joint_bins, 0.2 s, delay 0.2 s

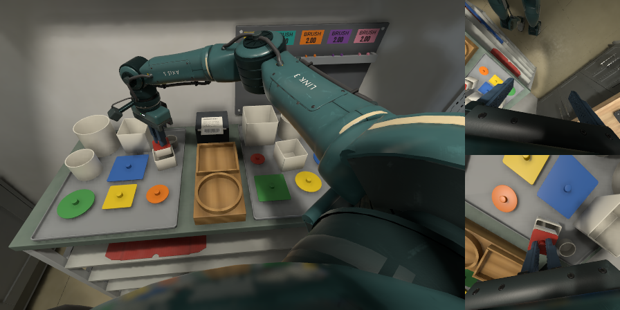R joints 93 23 -109 58 -78 77 -71, 600 -193 958, 0 0 -100, 97 23 0, 14. L joints 151 59 -112 109 -51 109 -129, 331 279 1273, 0 0 -100, 0 100 0, 110. Torso joints 445. Base. Head -40 45. Camera 92 -52 1376, 54 -46 -71, -65 -76 0

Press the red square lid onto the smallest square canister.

122 126 127 124 126 123 127 1 128 128 128 128 128 128 128 255 128 128 128 128 128 128
